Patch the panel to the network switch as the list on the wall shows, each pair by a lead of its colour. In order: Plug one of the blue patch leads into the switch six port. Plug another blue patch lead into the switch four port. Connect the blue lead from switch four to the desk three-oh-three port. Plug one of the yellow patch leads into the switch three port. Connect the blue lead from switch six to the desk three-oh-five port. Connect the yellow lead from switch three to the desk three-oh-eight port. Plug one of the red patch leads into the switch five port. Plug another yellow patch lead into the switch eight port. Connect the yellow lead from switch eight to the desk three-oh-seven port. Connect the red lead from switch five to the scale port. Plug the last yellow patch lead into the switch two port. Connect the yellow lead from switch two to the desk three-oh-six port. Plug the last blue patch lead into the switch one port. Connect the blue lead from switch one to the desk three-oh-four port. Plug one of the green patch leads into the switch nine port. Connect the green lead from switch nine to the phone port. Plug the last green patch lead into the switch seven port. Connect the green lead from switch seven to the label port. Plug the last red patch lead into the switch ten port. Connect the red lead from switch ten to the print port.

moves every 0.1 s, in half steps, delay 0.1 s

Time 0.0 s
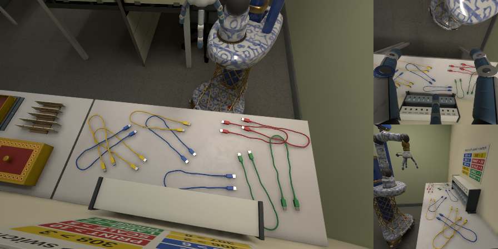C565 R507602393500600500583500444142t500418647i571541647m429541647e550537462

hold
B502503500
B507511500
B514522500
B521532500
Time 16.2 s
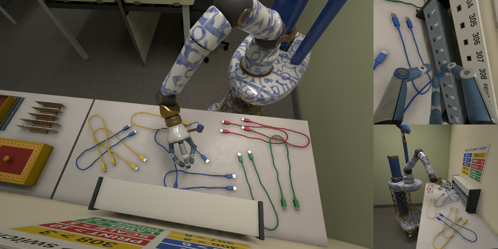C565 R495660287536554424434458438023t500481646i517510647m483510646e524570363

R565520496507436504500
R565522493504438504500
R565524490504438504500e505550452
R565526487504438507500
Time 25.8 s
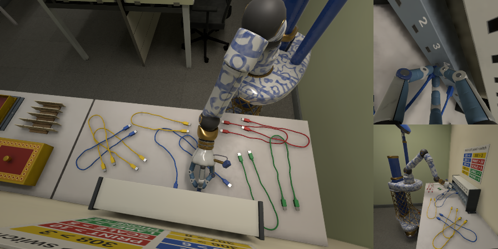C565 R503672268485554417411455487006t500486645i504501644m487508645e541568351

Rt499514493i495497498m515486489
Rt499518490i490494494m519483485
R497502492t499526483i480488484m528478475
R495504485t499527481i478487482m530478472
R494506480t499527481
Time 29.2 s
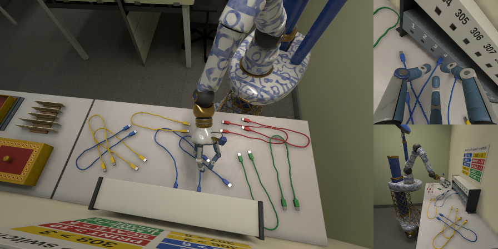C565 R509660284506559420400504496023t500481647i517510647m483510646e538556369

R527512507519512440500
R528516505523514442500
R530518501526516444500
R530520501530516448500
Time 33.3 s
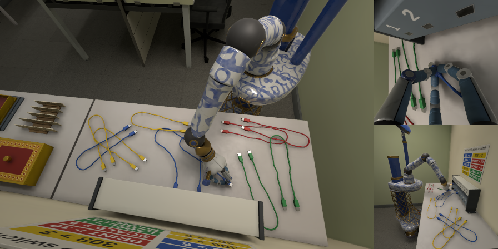C565 R530684275549572451449569550007t500493644i513505646m487505645e533578348

R500486500i486496493
hold
Rt500503499m513497494
hold
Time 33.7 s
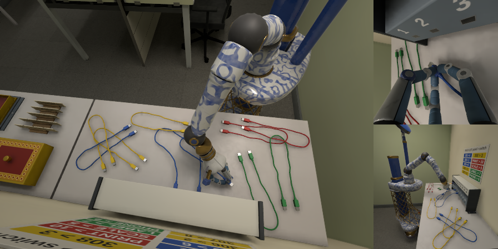C565 R530682275549572451449569550007t500493644i513505646m487505645e534577348

hold
R503488517500506500500t500507497i481493489m519494490
R506474534500514500500t500508496i479493488m520493489
R508462544499518499500m520493488
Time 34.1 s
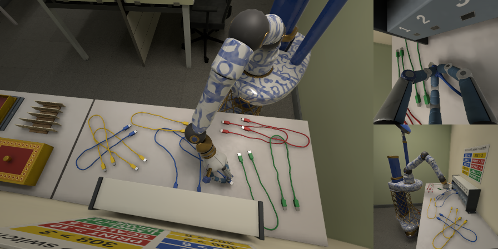C565 R530681277548572450450569552007t500493644i512505646m487505645e534575349

R511454541499524499500i479493487
R516434524497538497500m521494488
R521416507496550499500
R523406497496556499500
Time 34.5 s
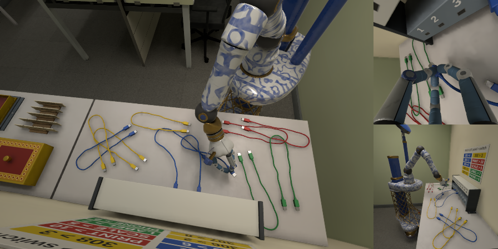C565 R533668283535570438465571561006t500494644i512504646m487505645e539561360

R522402491496560499500t500506496i478494487
R521408484496562499500
R518422476496560499500t500506497
R512462459496546499500
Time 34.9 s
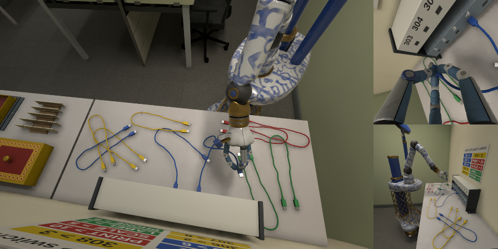C565 R537647280503568427497573568006t500494644i512505646m487505645e556545375

R502498446497532500500t500505497m521494488
R496514452497520500500
R498514468499510501500i478495487m521495488
R497508483499504501500
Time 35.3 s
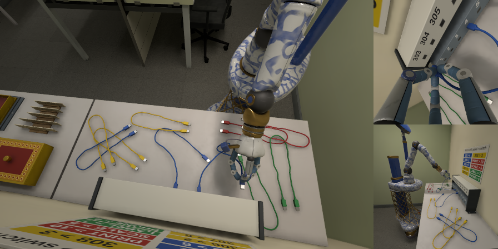C565 R537647271487567427512574566006t500494644i512505646m487505645e565545371

Rt500505498
hold
hold
R500498489504500498500
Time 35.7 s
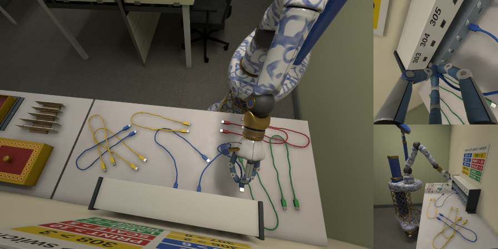C565 R537647269486566426512575565006t500494644i512505646m487505645e566547368

R497494477507498498500
R494494477506498500500t500504498
R494496483m522495488
R498498484501500499500
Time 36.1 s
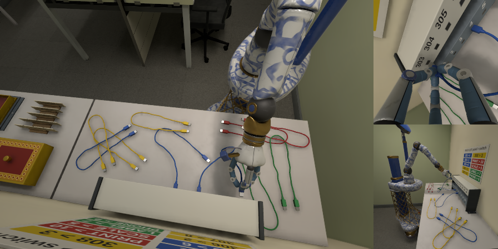C565 R536646265487569429512572568006t500494644i512505646m487505645e561548367

R498498484
Rm522495487
Rt500503498i477495487
Rt500503499
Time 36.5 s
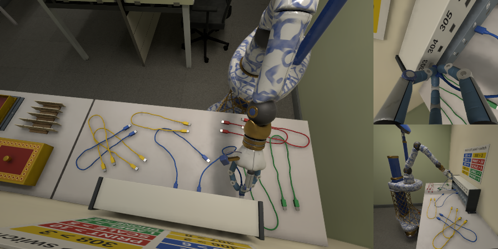C565 R536646263487570429513572569006t500494644i512505646m487506645e559549367

hold
Rt500502499
R500502497t500505497i473493482m526492483
R497502492t500508496i470491479m529490480
R495502487t500506497i476492485m522490486
R498502493t500501499i491497496m508497496
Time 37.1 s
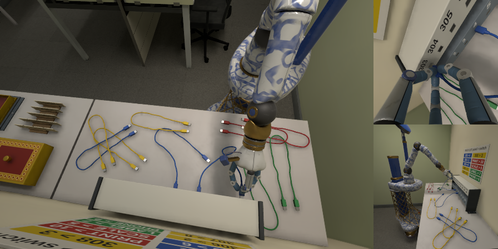C565 R535646263487570429513572569006t500495644i512505646m488506645e559549366

R500500500t500499500i501500500m499500500
Rt500498500i501501500m499501500
R500500500499500501500t500497501i501501500m499501500
R502502507490498502500t500497501i501501500m499501500
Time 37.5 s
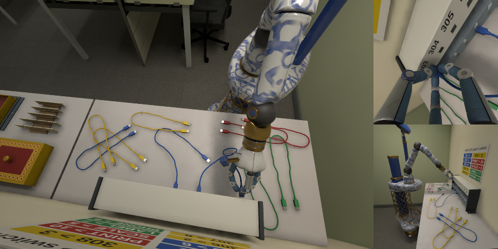C565 R535646262487570429513572568009t500494644i514506646m485507646e559549366

R503498514480498500500t500493501i503502500m497502500
R503496517476498502500t500491501i504503499m496503500
R502496516477498503500t500492501i503504500m497502501
R500498508487500502500t500495501i500502500m500501501
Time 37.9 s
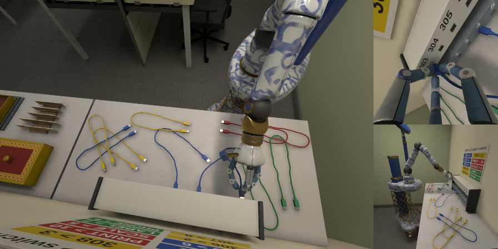C565 R536646265488558420510581558020t500485645i517508646m482509646e567548365

Rm502500501
hold
Rt500502501i499499501m502499500
Rt500504501i497498501m505497500
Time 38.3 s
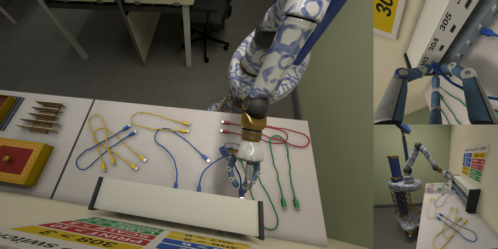C565 R536645265487555418510583555022t500482646i517510646m483510647e568548364

Rt500504500i496498500
Rt500506500i495497500m505497500
Rt500506500i495497500m505497500
Rt500505500i495497500m505497500
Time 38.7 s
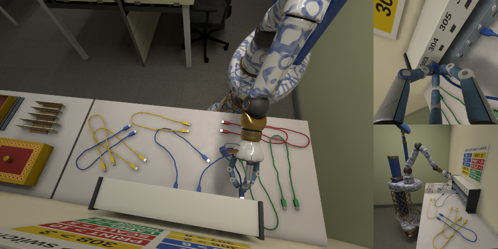C565 R536645265487556418510583555011t500488647i513507647m488507647e568548364

Rt500506500i495497500m501499500
Rt500506500i499500499m500500499
Rt500505497i492495495m509495495
Ri491495495
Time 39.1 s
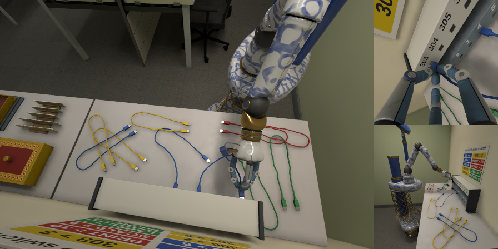C565 R536645266487556418510583555005t500494647i511506648m489506648e568548364

Rt500503497i490494495m511494495
Rt500501500i494497498m507497498
R500500497m506497498
hold
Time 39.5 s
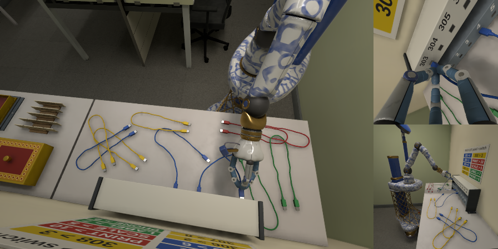C565 R536645266487556418510583555001t500495646i509505647m492505647e568548365

Rt500502499
R501500493
R503498489
R502500483
R501502482
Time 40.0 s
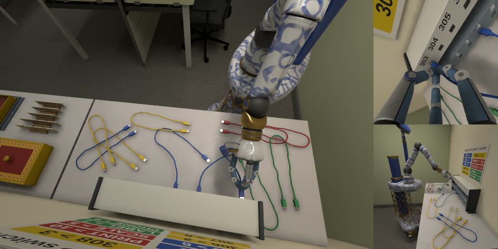C565 R536645266487556418510583555001t500495646i509506647m492505647e568548365

Ri494496497
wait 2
R501500482
R502500477
R502502474
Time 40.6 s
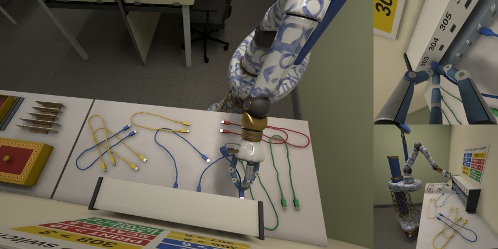C565 R536645265487556418510583555002t500495646i510507647m492506647e568548364

R501504476
hold
hold
R500502492t500500499i494495497m505497498
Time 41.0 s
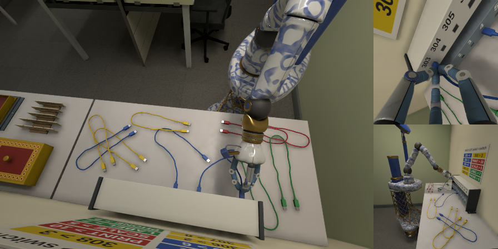C565 R536645264487556418510583555003t500495646i511508648m491505647e568549364

R500500497t500494501i499498498m500500499
R499500499t500487501i504501499m494504499
Rt500487501i506502499m492505499
R500500500i507503500m492505500
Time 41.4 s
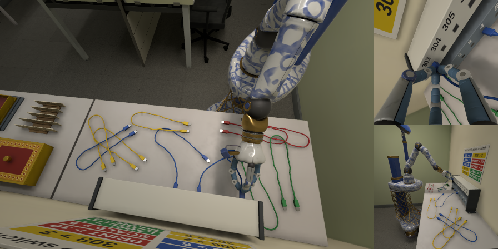C565 R536645264487556418510583555007t500489646i511508647m490505646e568549364

R497500503t500496500i505502500
R496500504i502501500
R499502504
hold
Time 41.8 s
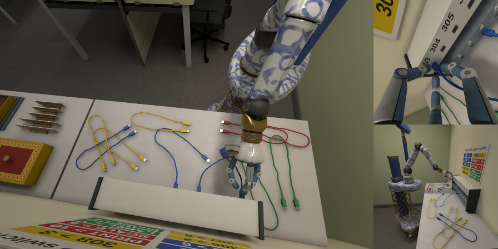C565 R536645264487556418510583555024t500481647i518510647m483510646e567549364

R500500500
hold
hold
R502484516
R503470531500498500500
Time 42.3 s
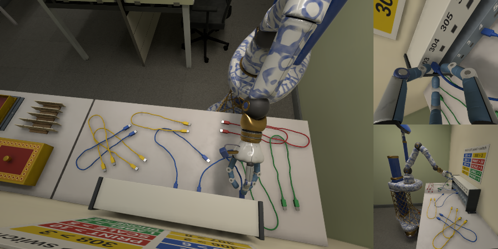C565 R536645265487556418510583555024t500480647i518510647m482510646e567549364

R505458544500490500500
R502454549500480500500
R487460563501470501500
R470476577504460501500
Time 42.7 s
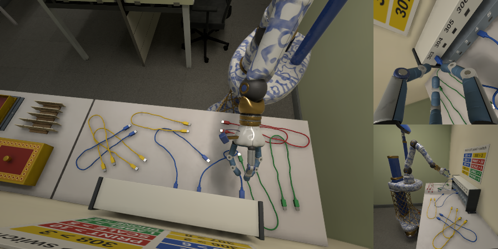C565 R536635277498555417502583555024t500480647i518510647m482510646e565542379

R449504584506458500500e466500515
R432530588506458500500
R424544588506458500500
R420548587504460498500
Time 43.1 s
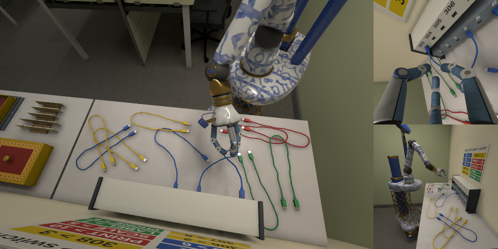C565 R523639296523558422483581556024t500480647i518510647m482510646e555544379

R421548585503460500500
R421548582504460501500
R421548582504462501500
R420548584504462501500
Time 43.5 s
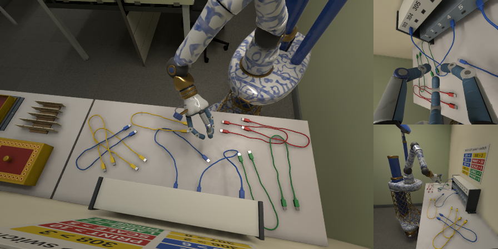C565 R509648313542560432469580551024t500480647i518510647m482510646e540552374

R421546582503462503500
R421548582503462503500
R422548581503462503500
R425548581503462503500e425588503
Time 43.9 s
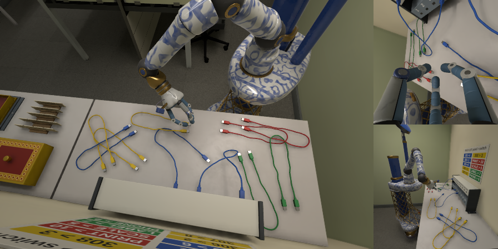C565 R490660334561562450452578540024t500480647i518510647m482510646e516571373

R434552572503462503500
R447558558501464501500
R474568536500468503500
R496572516500470503500
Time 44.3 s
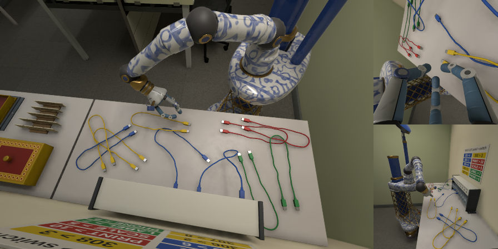C565 R479671347570563467443578527024t500480647i518510647m482510646e506587374

R506558500500478503500
R508540497500486503500
R506516497
R503504497501498501500
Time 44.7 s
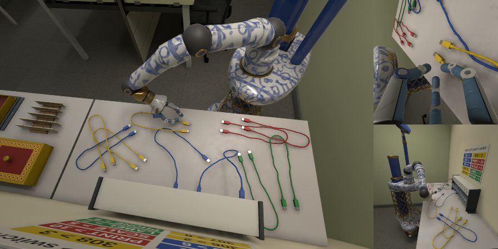C565 R480682348574564478439577518024t500480647i518510647m482510646e502598372

hold
hold
R515508490500504500500
R529518478500508500500
